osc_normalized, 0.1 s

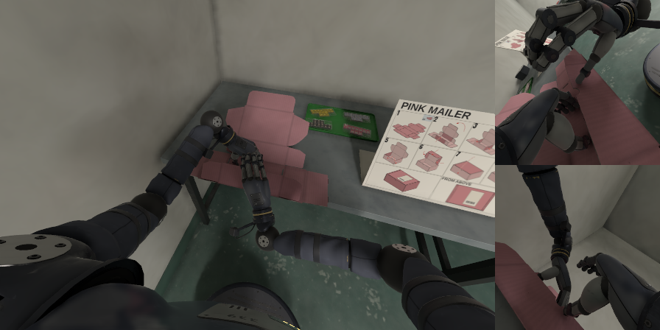R 494 119 95, 96 27 -10, 0 35 94, 82, tips 13 3 126, 21 100 126, 4 100 125, -12 101 122, -28 99 105. L 556 156 18, 12 -1 -99, -2 100 -1, 59, tips 13 -11 124, 20 -85 125, 4 -85 125, -13 -86 121, -28 -88 109. Base. Head 16 51. Camera 120 21 584, 61 18 -77, 28 -96 0

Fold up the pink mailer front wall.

[-0.112, 0.003, 0.012, 0.001, 0.015, -0.001, -0.86, 0.005, -0.008, 0.002, 0.000, 0.000, 0.000, 0.000, 0.000, 0.000, 0.000, 0.000, 0.000, 0.000, 0.000, 0.000, 0.000, 0.000, 0.000, 0.000, 0.000, 0.000, -0.27, 0.000, 0.000, 0.000, 0.000, 0.000, 0.000, 0.000, 0.000, 0.000, 0.000, 0.000, 0.000, 0.000, 0.000, 0.000, 0.000, 0.000, 0.000, 0.000, 0.000]
